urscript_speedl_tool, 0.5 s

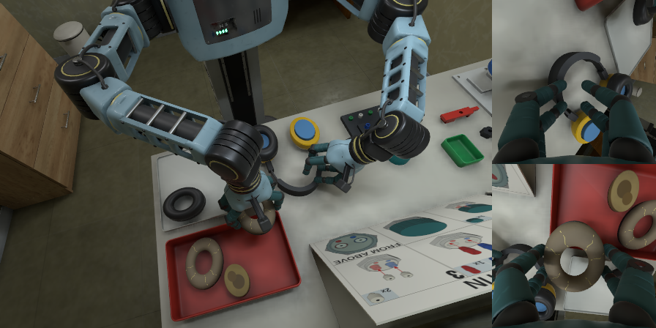R -51 516 185, 2 100 -3, -92 1 -40, 77, tips 19 -46 131, 19 47 131, -19 47 131, -19 -47 131. L 99 567 297, -55 82 17, -75 -57 35, 20, tips 19 18 131, 19 -18 131, -19 -18 131, -19 18 131. Base. Camera 626, -11 86 49, 99 13 0

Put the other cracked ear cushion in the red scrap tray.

speedl(in_tool([0.077, 0.045, 0.113, 0.00, 0.01, -0.05]), a=5) # right
rq_move(114) # right
set_thumb([0.000, 0.000, 0.000]) # right
set_index([0.000, 0.000, 0.000]) # right
set_middle([0.000, 0.000, 0.000]) # right
set_ring([0.000, 0.000, 0.000]) # right
speedl(in_tool([0.000, 0.000, 0.000, 0.00, 0.00, 0.00]), a=5) # left
rq_move(209) # left
set_thumb([0.000, 0.000, 0.000]) # left
set_index([0.000, 0.000, 0.000]) # left
set_middle([0.000, 0.000, 0.000]) # left
set_ring([0.000, 0.000, 0.000]) # left
set_base([0.000, 0.000, 0.000])
